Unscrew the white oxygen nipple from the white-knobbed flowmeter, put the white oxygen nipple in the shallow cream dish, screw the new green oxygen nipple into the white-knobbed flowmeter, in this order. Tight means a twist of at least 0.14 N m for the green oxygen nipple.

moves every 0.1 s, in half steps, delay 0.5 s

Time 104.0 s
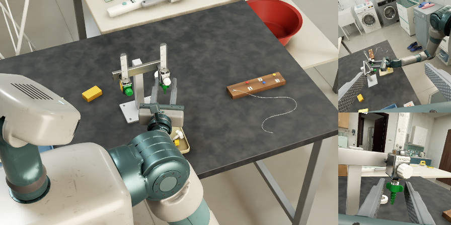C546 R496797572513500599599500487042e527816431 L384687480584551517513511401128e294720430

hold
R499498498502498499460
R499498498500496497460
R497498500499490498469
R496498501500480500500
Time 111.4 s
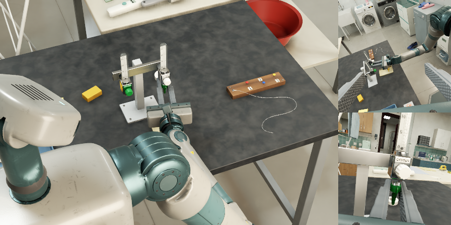C546 R493797572481500598598499519018e548806433 L384687479584551517513511401128e294720429

R488498479499418498500e487434637
R493498480499424498500e458464630
R494498481499428498500
R496498480499432498500
R497498481499434498500
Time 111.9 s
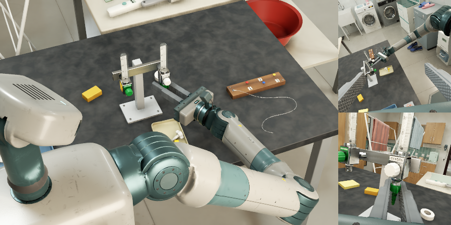C546 R487797569422499563563500578018e573780450 L384687480584551517513511401128e294720430

R500498484499444498500
R500498487499454498500
R501498492499472498500
hold
hold
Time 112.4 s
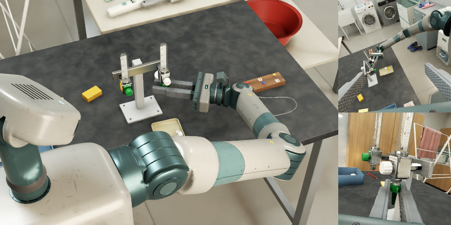C546 R486797565401499514514500599018e566771475 L384687479584551517513511401128e294720429

R502498499
hold
hold
R500498497500500500500
hold
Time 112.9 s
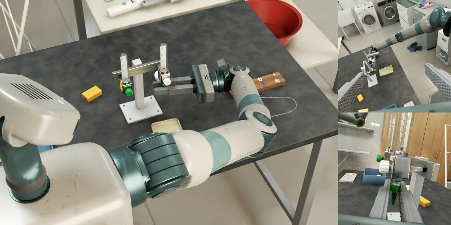C546 R486797562401499485485500599018e552771491 L384687480584551517513511401128e294720430

hold
hold
R499496496
hold
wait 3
R498498501500510500524
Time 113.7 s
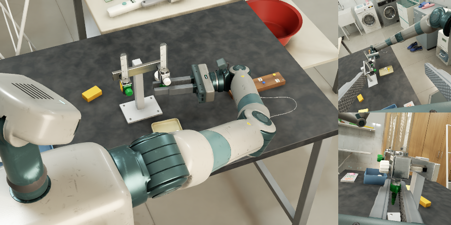C546 R486797562401499484484500599018e551770492 L384687480584551517513511401128e294720429

R501496507499522498500
R502498512499540498500e571498432
R502496514500552500500e589494407
R503498516500564500500e596492393
R501496517500570500500
R504498517500574500500
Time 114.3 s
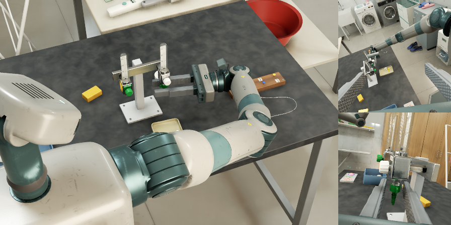C546 R486797563401499486486500599042e552771491 L384687480584551517513511401128e294720429

R507498518500576500500
R511498519500582500500
R515498518500590500500
R520498517500598500500
R526498515500602500500
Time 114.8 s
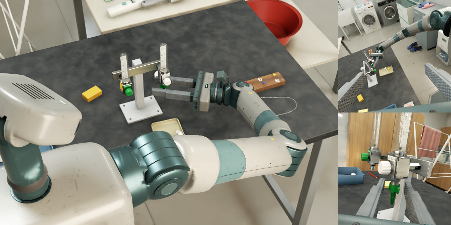C546 R486797566403500523523500597042e568770474 L384687479584551517513511401128e294720429

R532498513500606500500e369664385
R535496510500608500500e330666410
R536494506501608502500e299656442
R534492503503604503500e274640468
R529492497503596503500
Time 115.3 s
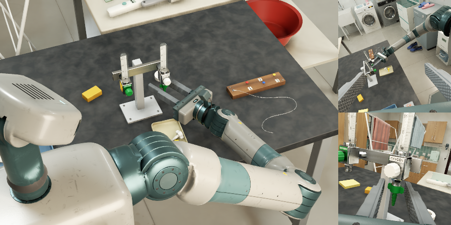C546 R487797571430500572572500570042e573779450 L384687479584551516513511401128e294720429

R519492494501578502500
R512494492501558502500
R506496495500536500500
hold
hold
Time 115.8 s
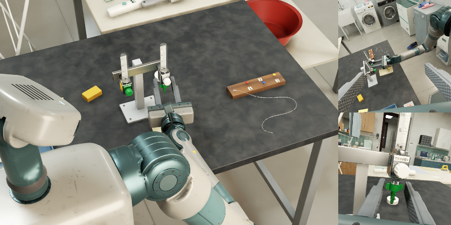C546 R494797573493500600600499507042e545808433 L384687479584551516513511401128e294720430

hold
hold
hold
R499498498501498502460
R497498500501496502460
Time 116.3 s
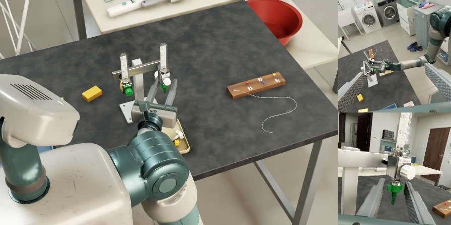C546 R496797572525500597597500475042e515820432 L384687479584551517513511401128e294720430

R497498500501490502474
R496498501500482500500
R490498501500464500500
R484498500500444500500
R479498500500424500500
R475498498500412500500
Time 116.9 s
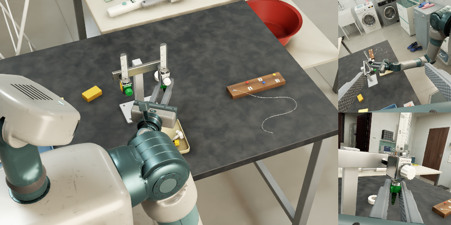C546 R496797572525500597597500475018e514820432 L384687479584551517513511401128e294720430

R474498494500404500500
R473498489500400500500 L500500500
R473498486500400500500
R475500482498400501500e593378597
R478498480498402501500e565380623
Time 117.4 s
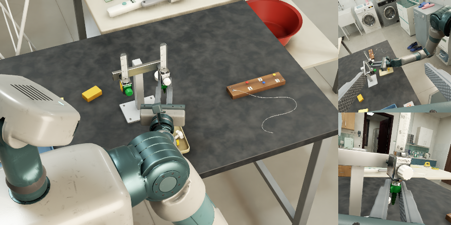C546 R494797572498500600600500502018e536813432 L384687479584551517513511401128e294720430

R481498477500406500500e536388645
R486498478500412500500
R490498479499418498500
R493498480499424498500
R496498480499430498500
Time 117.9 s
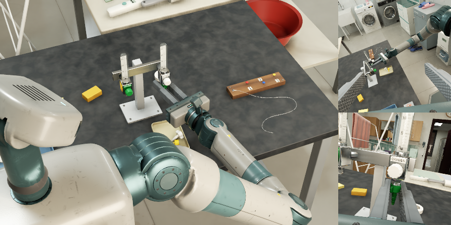C546 R489796570436500577577500564018e569787443 L384687479584551517513511401128e294720430

R497498481499434498500
R499498483500436497500 L500498497
R500498484500446497500
R501498489500458497500
hold
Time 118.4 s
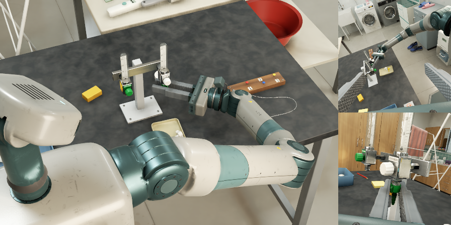C546 R486796566404499526526500596018e570771469 L384687480584551517513511401128e294720429

R500498497500488500500 L502498496
hold
R502498499
hold
hold
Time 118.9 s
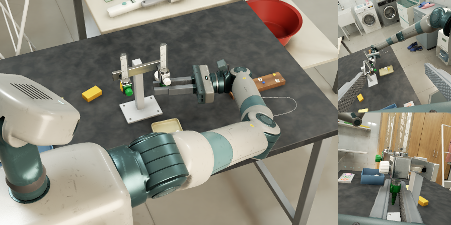C546 R486796562401499486486500599018e553770491 L384687480584551517513511401128e294720430

R500498497
hold
hold
hold
R499496496
hold
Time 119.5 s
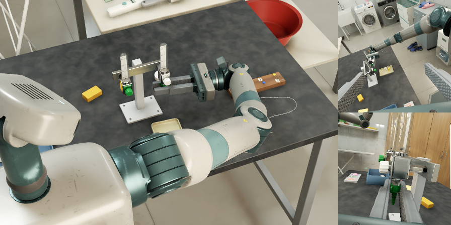C546 R486796562402499480480500598018e549770494 L384687479584551517513511401128e294720429

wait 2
R500496497500502500524
R498498501502508499500
R500498506502520499500
R499498511502536499500e568500438
R500498513500550500500e593496408
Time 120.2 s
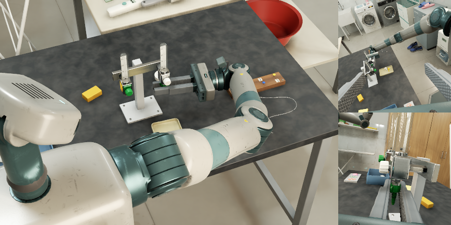C546 R486796562402499481481500598018e550770494 L384687480584551517513511401128e294720429

R502496514500562500500
R503496516498568501500
R503496516498570501500
R504496517498576501500
R507498520500582500500
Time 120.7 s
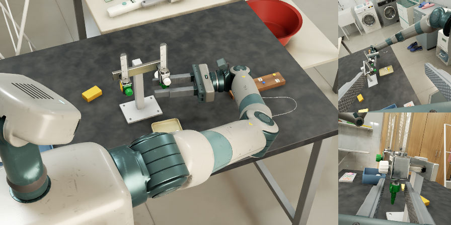C546 R486797563401500489489500599042e554770489 L384687480584551517513511401128e294720429

R511498519500588500500
R518498519500596500500
R525498518500600500500
R530498514500604500500
R535498510500606500500e343670395
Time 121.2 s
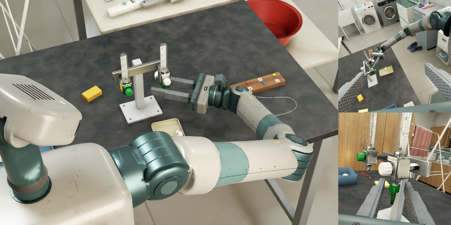C546 R486796567405500532532500595042e572769468 L384687479584551517513511401128e294720429

R535498507498608501500e317658429
R535494504501608502500e297640464
R531490500503604503500e278622488
R527490495503594503500e267602503
R519492494501576502500
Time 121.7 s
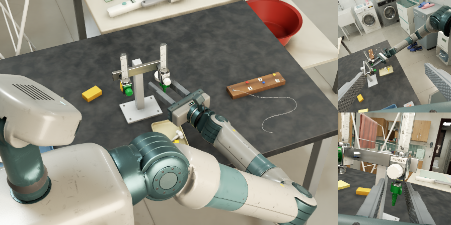C546 R488797571441500581581500559042e569788442 L384687479584551516513511401128e294720430

R512494492501556502500
R506496495501536502500
hold
hold
hold
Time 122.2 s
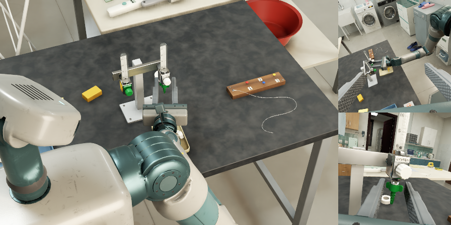C546 R495797573506500600600500494042e532814433 L384687480584551517513511401128e294720430

R500498500
hold
R499498498500500500460
R499498498500498500460
R499498498500496497460
